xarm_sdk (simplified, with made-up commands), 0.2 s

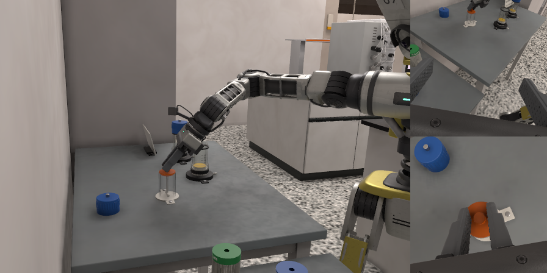R 431 -561 97, 43 -44 -79, -71 -70 0, 21. L 405 67 278, -4 -92 -38, -100 7 -7, 110. Camera 1203 148 452, -78 -58 -25, -60 80 2
right.set_servo_cartesian([430.8, -560.8, 96.9, 179.7, -38.2, -45.4])
right.set_gripper_position(165)
left.set_servo_cartesian([405.4, 66.8, 278.3, -169.9, -67.2, -103.3])
left.set_gripper_position(850)

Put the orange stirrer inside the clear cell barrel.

right.set_servo_cartesian([430.8, -560.7, 97.0, 179.8, -38.2, -45.5])
right.set_gripper_position(49)
left.set_servo_cartesian([405.4, 66.9, 278.3, -169.9, -67.2, -103.3])
